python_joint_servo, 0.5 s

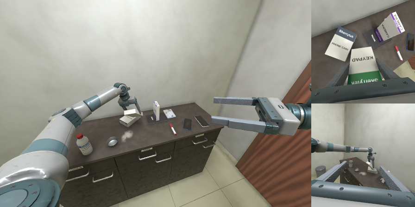R joints 54 31 -20 124 -78 68 -11, 509 -27 489, 6 98 -19, 100 -6 1, 128. L joints 65 58 -54 78 -102 83 37, 708 503 176, 27 -15 -95, 36 -90 24, 93. Torso joints 807. Camera 138 39 696, 78 36 -51, 42 -91 0
right.servo_j([0.937, 0.543, -0.352, 2.157, -1.365, 1.187, -0.198])
right.gripper.move(0.128)
left.servo_j([1.130, 1.012, -0.945, 1.353, -1.774, 1.452, 0.644])
left.gripper.move(0.093)
torso.move(0.807)

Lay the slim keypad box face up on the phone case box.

left.servo_j([0.980, 1.096, -0.885, 1.339, -1.831, 1.034, 0.293])
left.gripper.move(0.091)
